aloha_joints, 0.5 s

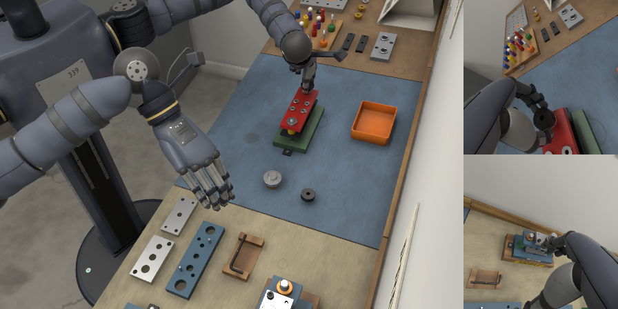R joints 103 10 -76 85 -115 97 -110, 573 36 312, 0 0 -100, 100 0 0, 96, tips 15 -12 123, 21 106 124, 4 106 125, -13 107 122, -28 104 102. L joints 95 80 -100 105 68 -115 142, 392 535 113, 0 0 -100, 53 -85 0, 30, tips 14 -25 125, 24 -70 125, 6 -70 125, -10 -43 56, -22 -42 51. Torso joints 713. Camera 1002 -218 915, -54 40 -74, 68 73 -10
[1.658, 1.405, -1.745, 1.830, 1.184, -2.009, 2.479, 0.32, 0.014, -0.025, 0.125, 0.024, -0.070, 0.125, 0.006, -0.070, 0.125, -0.010, -0.043, 0.056, -0.022, -0.042, 0.051, 1.796, 0.174, -1.321, 1.480, -2.003, 1.691, -1.915, 1.00, 0.015, -0.012, 0.123, 0.021, 0.106, 0.124, 0.004, 0.106, 0.125, -0.013, 0.107, 0.122, -0.028, 0.104, 0.102, 0.713]

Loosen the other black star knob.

[1.922, 1.326, -2.065, 1.700, 1.386, -2.004, 2.724, 0.16, 0.016, -0.041, 0.121, 0.023, -0.064, 0.124, 0.005, -0.063, 0.123, -0.011, -0.043, 0.055, -0.021, -0.041, 0.051, 1.800, 0.174, -1.326, 1.478, -1.998, 1.687, -1.914, 1.00, 0.015, -0.012, 0.123, 0.021, 0.106, 0.124, 0.004, 0.106, 0.125, -0.013, 0.107, 0.122, -0.028, 0.104, 0.102, 0.713]
